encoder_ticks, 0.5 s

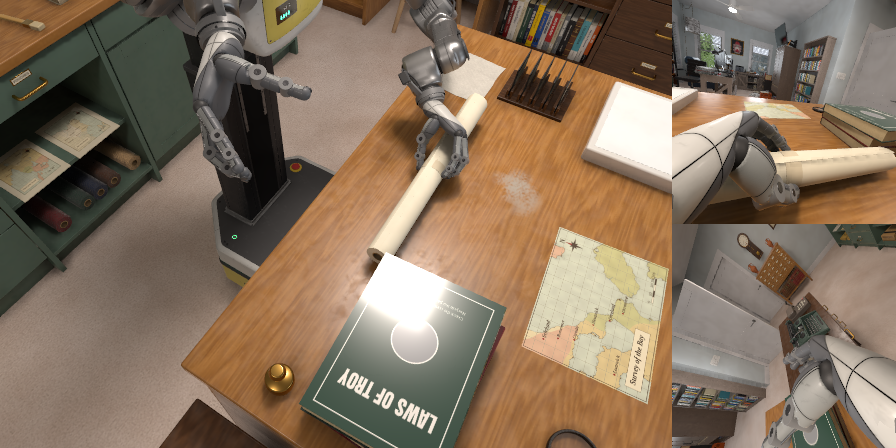R joints 46 136 -27 144 -120 73 23, 433 -487 442, 98 -12 -13, -16 -90 -40, 104, tips 9 -10 133, 25 112 135, 7 113 135, -11 113 131. L joints 33 28 -45 114 -163 51 -96, 541 -98 54, 12 -74 -66, -99 0 -17, 46, tips 13 -19 134, 25 -80 136, 6 -82 135, -11 -77 131. Torso joints 743. Camera 728 -808 857, -30 48 -82, 85 53 0
2569,3594,1736,3685,684,2878,2312,104,9,-10,133,25,112,135,7,113,135,-11,113,131,2418,2369,1535,3349,197,2630,954,46,13,-19,134,25,-80,136,6,-82,135,-11,-77,131,743

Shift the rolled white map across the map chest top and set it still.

2569,3594,1735,3685,684,2877,2312,104,9,-10,133,25,112,135,7,113,135,-11,113,131,2411,2370,1530,3340,191,2614,954,31,13,-36,131,24,-69,134,6,-77,134,-11,-75,130,743
